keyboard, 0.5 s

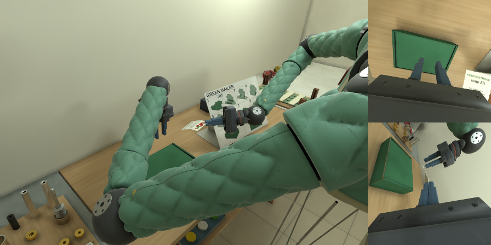R 114 545 880, -99 11 -13, -14 -97 18, 0. L -88 571 827, 0 100 0, 72 0 70, 30. Base. Camera 770, 1 53 85, 100 -2 0

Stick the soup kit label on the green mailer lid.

R> a88 f78 s79 i1 q1 l1 L> a1 f12
